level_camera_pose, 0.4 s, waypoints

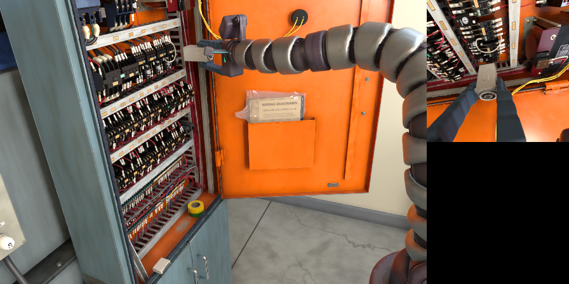R -47 190 1159, -55 0 84, 0 -100 0, 46. Camera 833, -3 42 91, 100 7 0
R488548540445500584500400500046

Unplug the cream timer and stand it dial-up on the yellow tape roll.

R486572529435522573463407495036
